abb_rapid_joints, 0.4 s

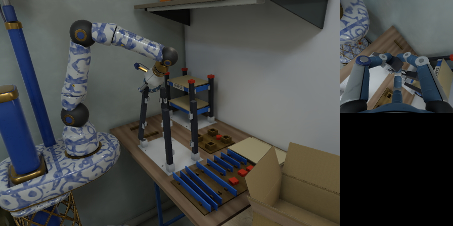R joints 40 12 13 104 34 95 -53, 391 -16 308, -12 72 -68, 95 28 13, 14, tips 0 -20 144, 11 2 143, -9 10 143. Torso joints 576. Base. Camera -76 -1012 649, 47 79 -40, 84 -53 -7
MoveAbsJ [40.1,12.4,13.1,104.3,33.8,94.6,-53.4], vmax, fine, tool0;
g_MoveTo 13.8;
Set_thumb [0.0,-20.1,143.7];
Set_index [10.8,2.4,143.1];
Set_middle [-9.0,10.3,143.2];
Set_torso [575.7];
Set_base [0.0,0.0,0.0];

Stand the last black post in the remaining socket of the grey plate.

MoveAbsJ [39.7,13.4,13.1,104.5,33.4,93.2,-53.3], vmax, fine, tool0;
g_MoveTo 0.0;
Set_thumb [1.0,10.8,124.2];
Set_index [0.8,-8.6,134.1];
Set_middle [0.1,-18.7,129.1];
Set_base [0.1,0.0,0.0];
